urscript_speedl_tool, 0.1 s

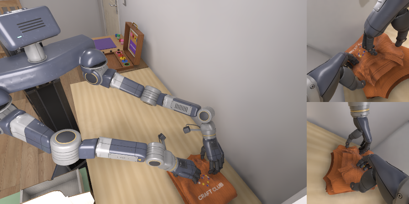R 165 759 361, 12 99 1, 99 -12 3, 58, tips 15 11 124, 21 83 125, 5 86 124, -13 82 122, -28 85 109. L 273 760 414, 2 100 -5, -29 5 96, 62, tips 15 -11 124, 21 -88 125, 5 -88 124, -13 -82 121, -28 -84 109. Base. Camera 828, 2 68 74, 100 -4 0

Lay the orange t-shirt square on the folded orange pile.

speedl(in_tool([-0.001, 0.001, -0.007, 0.04, 0.01, 0.00]), a=5) # right
rq_move(108) # right
set_thumb([0.000, 0.000, 0.000]) # right
set_index([0.000, 0.000, 0.000]) # right
set_middle([0.000, 0.000, 0.000]) # right
set_ring([0.000, 0.000, 0.000]) # right
set_little([0.000, 0.000, 0.000]) # right
speedl(in_tool([0.000, 0.000, 0.000, 0.00, 0.00, 0.00]), a=5) # left
rq_move(116) # left
set_thumb([0.006, -0.061, -0.004]) # left
set_index([0.000, 0.030, 0.009]) # left
set_middle([-0.004, 0.016, 0.004]) # left
set_ring([0.001, 0.012, 0.000]) # left
set_little([0.000, 0.000, 0.000]) # left
set_base([0.000, 0.000, 0.00])
